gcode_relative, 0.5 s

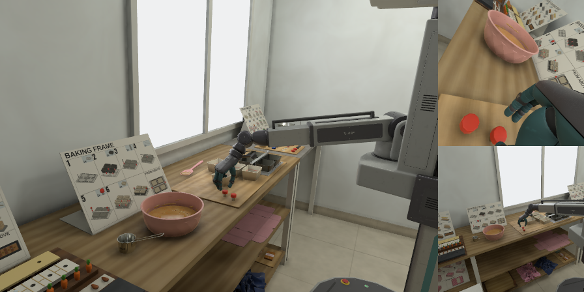R 588 456 59, 0 -1 -100, 27 96 -1, 38, tips 15 21 122, 24 74 123, 7 74 123, -9 32 79, -18 32 70. Base. Camera -222 1418 570, 64 -72 -25, -74 -67 4

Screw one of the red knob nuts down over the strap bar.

G91 G1 X-0.8 Y-3.7 Z-10.0 A0.8 B-0.3 C0.0 S38.1
